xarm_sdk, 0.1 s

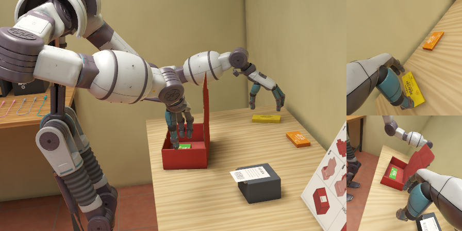R 425 -378 190, 1 0 -100, 34 94 1, 68, tips 21 14 153, 30 102 155, 6 102 155. L 814 185 71, 1 6 -100, -95 30 1, 94, tips 21 -1 153, 30 -115 155, 6 -115 155. Base. Camera 446 -1862 823, -2 94 -35, 100 -1 -8
right.set_servo_cartesian([425.1, -378.5, 190.2, 179.6, 0.7, 160.2])
right.set_gripper_position(485)
right.move_thumb(21.1, 13.7, 153.5)
right.move_index(30.0, 101.8, 154.5)
right.move_middle(5.5, 102.2, 154.9)
left.set_servo_cartesian([813.7, 185.4, 70.7, 179.3, 3.7, -107.7])
left.set_gripper_position(670)
left.move_thumb(21.2, -1.1, 153.4)
left.move_index(30.2, -115.4, 155.0)
left.move_middle(5.7, -115.2, 154.6)
base.move(0.0, 0.0, 0.0)

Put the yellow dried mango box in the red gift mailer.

right.set_servo_cartesian([424.7, -378.2, 190.6, 179.6, 0.7, 160.2])
right.set_gripper_position(486)
right.move_thumb(21.2, 13.2, 152.7)
right.move_index(30.0, 101.9, 154.6)
right.move_middle(5.5, 102.3, 154.9)
left.set_servo_cartesian([816.0, 185.4, 33.1, 180.0, 3.6, -107.1])
left.set_gripper_position(804)
left.move_thumb(21.2, 9.5, 153.4)
left.move_index(30.2, -125.5, 155.0)
left.move_middle(5.7, -126.2, 154.7)
base.move(-0.1, 0.1, 0.0)
